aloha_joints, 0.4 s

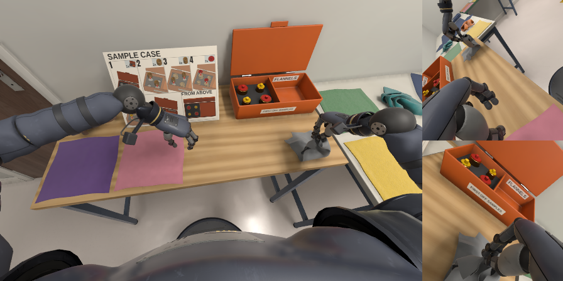R joints -33 58 32 124 56 -65 15, 394 -436 957, -2 0 -100, 100 0 -2, 0, tips 14 40 125, 25 48 125, 7 51 126, -10 43 56, -22 42 51. L joints 71 42 -85 110 97 -57 -39, 418 50 963, 0 -1 -100, 17 99 -1, 36, tips 15 -22 124, 24 -72 125, 7 -72 125, -10 -40 66, -21 -39 60. Torso joints 758. Base. Head -8 58. Camera 118 -10 1455, 52 -7 -85, -14 -99 0
[1.243, 0.731, -1.486, 1.914, 1.695, -0.991, -0.689, 0.37, 0.015, -0.022, 0.124, 0.024, -0.072, 0.125, 0.007, -0.072, 0.125, -0.010, -0.040, 0.066, -0.021, -0.039, 0.060, -0.584, 1.005, 0.558, 2.169, 0.975, -1.140, 0.267, 0.00, 0.014, 0.040, 0.125, 0.025, 0.048, 0.125, 0.007, 0.051, 0.126, -0.010, 0.043, 0.056, -0.022, 0.042, 0.051, 0.758, 0.000, 0.000, 0.000, -0.139, 1.013]

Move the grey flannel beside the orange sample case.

[1.243, 0.731, -1.486, 1.915, 1.695, -0.991, -0.689, 0.37, 0.015, -0.021, 0.124, 0.024, -0.073, 0.126, 0.007, -0.073, 0.124, -0.010, -0.040, 0.066, -0.021, -0.039, 0.060, -0.191, 1.291, 0.066, 1.953, 1.124, -1.173, 0.379, 0.00, 0.020, 0.078, 0.105, 0.018, 0.030, 0.116, 0.004, 0.033, 0.115, -0.011, 0.042, 0.056, -0.021, 0.042, 0.051, 0.758, 0.000, 0.000, 0.000, -0.139, 1.012]
